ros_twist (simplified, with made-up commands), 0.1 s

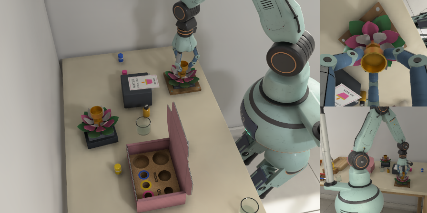R 246 -274 898, -1 0 -100, -37 93 1, 39, tips 0 -28 147, 23 14 147, -24 14 147. Base. Camera 573 826 1830, -15 -68 -72, -98 20 1

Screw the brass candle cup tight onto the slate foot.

twist: {linear: {x: -0.001, y: 0.003, z: -0.001}, angular: {x: 0.00, y: 0.00, z: -0.35}}
gripper: {position: 0.024}
thumb: {thumb_x: 0.000, thumb_y: 0.000, thumb_z: 0.000}
index: {index_x: 0.000, index_y: 0.000, index_z: 0.000}
middle: {middle_x: 0.000, middle_y: 0.000, middle_z: 0.000}
cmd_vel: {linear: {x: 0.000, y: 0.000}, angular: {z: 0.00}}
